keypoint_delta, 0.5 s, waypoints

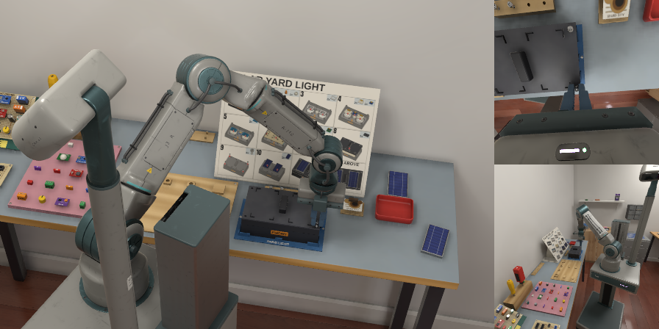R 216 1373 1259, 0 100 0, 99 0 -17, 8. Base. Camera 1453, 2 69 73, 100 -3 0

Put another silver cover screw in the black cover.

R500507500508501498492501501 B500500500
